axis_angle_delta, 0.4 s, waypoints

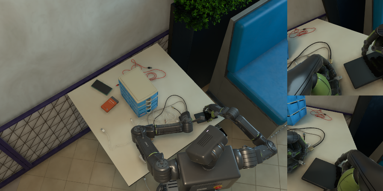R 452 -167 14, -5 42 -91, 99 14 1, 46, tips 17 4 124, 15 86 125, 7 45 63, -10 43 56, -22 42 51. L 439 -56 0, 6 -36 -93, -99 -16 0, 1, tips 18 -34 107, 19 -56 108, 7 -44 66, -10 -42 59, -21 -40 54. Base. Camera -373 341 1812, 50 -5 -86, -15 -99 -2

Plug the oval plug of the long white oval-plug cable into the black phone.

right position: -0.1 0.0 0.0; rotation: -0.13 -0.85 -0.50 0.8; gripper: 3.1; thumb: 0.1 1.7 -0.1; index: 0.1 -1.4 -0.1; middle: 0.0 0.0 0.1; ring: 0.0 0.0 -0.1; little: 0.1 -0.1 0.1
left position: 0.0 -0.1 -0.4; rotation: 0.44 0.35 0.82 0.1; gripper: 0.0; thumb: 0.0 -0.7 -0.3; index: 0.1 0.7 -0.3; middle: 0.0 0.0 0.0; ring: 0.0 0.0 -0.1; little: 0.0 -0.1 -0.1
base: 0.0 0.0 0.0
